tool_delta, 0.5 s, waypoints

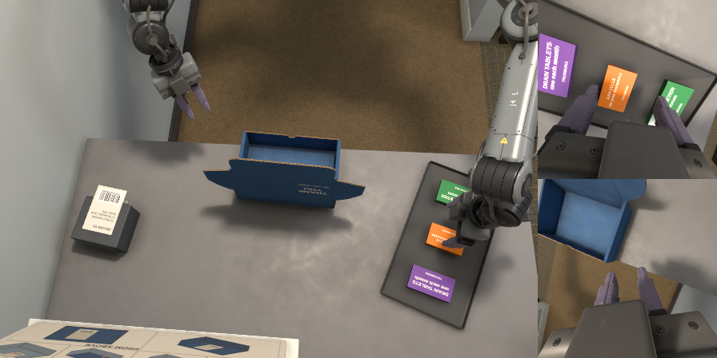R -215 892 502, 29 91 -30, -90 15 -41, 30. L 360 1015 251, -14 99 6, 24 -3 97, 81. Base. Camera 1903, -5 94 34, 100 6 0

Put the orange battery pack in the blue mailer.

R500500500 L477485500501498516500 B500500500
